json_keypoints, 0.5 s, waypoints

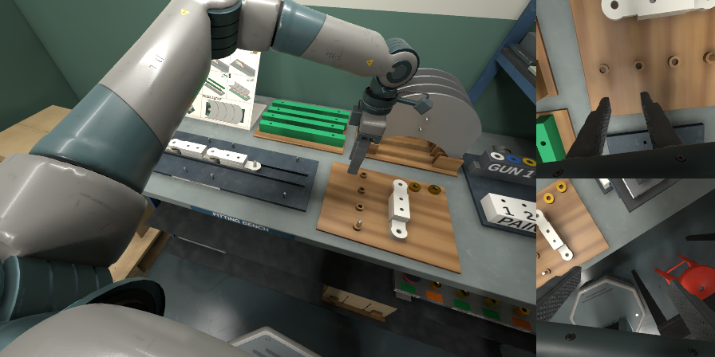R 420 -283 312, 7 -10 -99, -54 -84 4, 128. L 630 18 81, -1 1 -100, -99 -13 0, 44. Base. Head 26 48. Camera 126 33 511, 61 29 -74, 43 -90 0
{"right": {"points": [410.8, -271.2, 430.9, 459.7, -220.9, 308.7, 379.5, -345.0, 315.0]}, "left": {"points": [631.2, 17.2, 201.1, 598.6, 13.7, 81.3, 662.3, 22.2, 81.0]}, "base": [0.0, 0.0, 0.000], "head": [0.448, 0.830]}

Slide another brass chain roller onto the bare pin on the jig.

{"right": {"points": [410.8, -271.4, 430.8, 459.7, -220.9, 308.6, 379.5, -345.1, 314.8]}, "left": {"points": [684.7, -163.1, 195.8, 653.2, -166.8, 75.7, 717.0, -158.9, 75.9]}}
